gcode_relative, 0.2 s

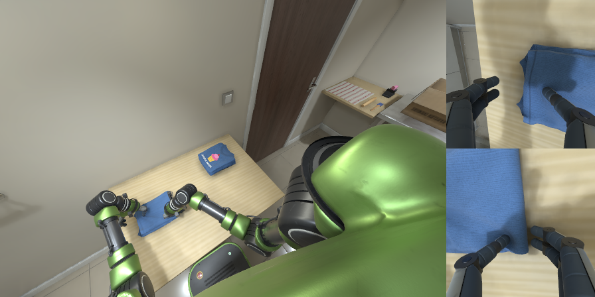R 437 63 882, 16 10 -98, 4 -99 -9, 33, tips 0 -26 145, 12 25 147, -12 24 147. L 505 258 911, -3 24 -97, 1 -97 -24, 71, tips 0 45 146, 12 -43 147, -12 -43 147. Base. Camera 99 -37 1737, 54 -32 -78, -50 -86 0

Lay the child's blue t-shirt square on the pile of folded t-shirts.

T1 G91 G1 X0.0 Y0.0 Z0.0 A0.0 B0.0 C0.0 S33.7
T1 M100 (thumb) 0.0 0.0 1.0
T2 G91 G1 X0.0 Y0.0 Z0.0 A0.0 B0.0 C0.0 S69.8
